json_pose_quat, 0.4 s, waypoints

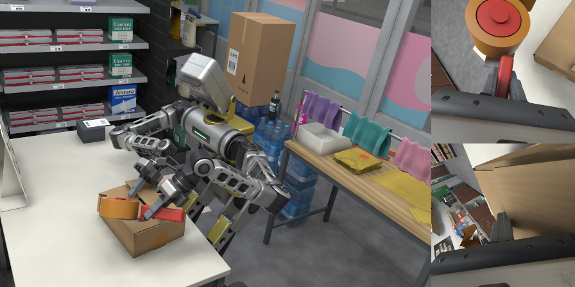R 461 72 120, 80 20 -56, -58 4 -81, 0. L 549 338 241, 59 -24 -78, -80 -34 -50, 22. Base. Camera 1046 1094 956, -61 -65 -46, -77 63 12
{"right": {"position": [0.461, 0.072, 0.120], "rotation": [0.393, -0.645, 0.605, -0.252], "gripper": 0.000}, "left": {"position": [0.549, 0.338, 0.241], "rotation": [0.088, -0.751, 0.568, -0.323], "gripper": 0.022}, "base": [0.000, 0.000, 0.000]}

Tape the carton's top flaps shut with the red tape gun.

{"right": {"position": [0.461, 0.071, 0.117], "rotation": [0.390, -0.646, 0.606, -0.251]}, "left": {"position": [0.535, 0.343, 0.281], "rotation": [0.154, -0.667, 0.656, -0.319], "gripper": 0.000}}
